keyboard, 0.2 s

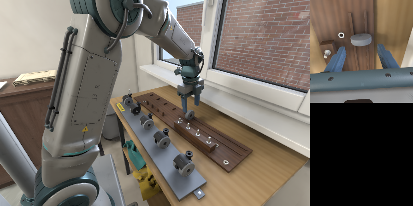R 156 319 561, 12 99 7, 82 -14 55, 64. Camera 407, -1 47 88, 100 3 0

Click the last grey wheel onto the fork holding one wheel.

> d2 f20 w1
